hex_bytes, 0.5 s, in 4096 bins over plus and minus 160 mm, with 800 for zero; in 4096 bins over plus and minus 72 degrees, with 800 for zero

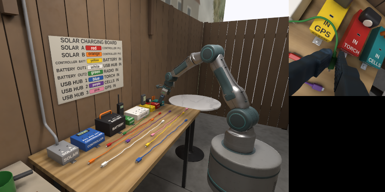R 137 429 1365, -30 90 30, 34 -19 92, 11. Base. Camera 513, 0 27 96, 100 0 0

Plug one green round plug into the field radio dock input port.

A5932270476B9DB8C1FFF800800800
